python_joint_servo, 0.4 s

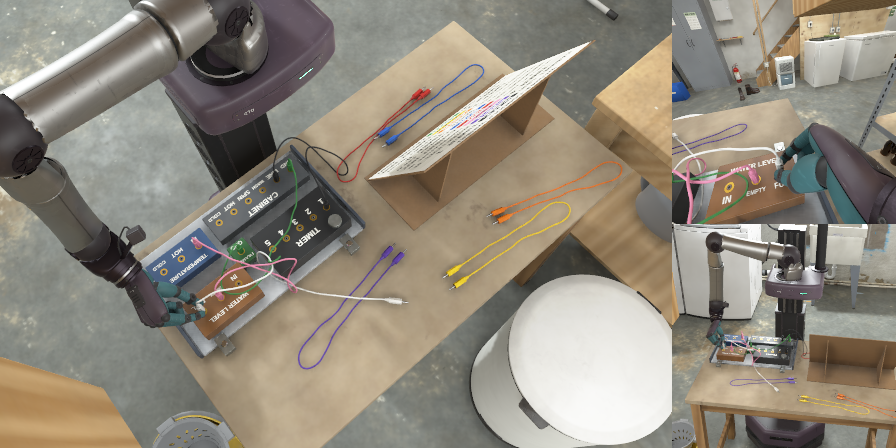R joints 78 78 -6 97 -94 -61 61, 271 -302 56, 34 58 -74, 87 -49 2, 0, tips 13 38 125, 16 60 126, 6 45 63, -10 43 56, -22 42 51. Torso joints 866. Base. Camera 696 -234 1149, -33 21 -92, 63 77 -5
arm.servo_j([1.370, 1.354, -0.112, 1.694, -1.648, -1.065, 1.066])
arm.gripper.move(0.000)
arm.move_thumb(0.013, 0.038, 0.125)
arm.move_index(0.016, 0.060, 0.126)
arm.move_middle(0.006, 0.045, 0.063)
arm.move_ring(-0.010, 0.043, 0.056)
arm.move_little(-0.022, 0.042, 0.051)
torso.move(0.866)
base.move(0.000, 0.000, 0.000)

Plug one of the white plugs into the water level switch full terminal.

arm.servo_j([1.370, 1.358, -0.111, 1.692, -1.647, -1.063, 1.064])
arm.move_thumb(0.014, 0.058, 0.118)
arm.move_index(0.018, 0.040, 0.119)
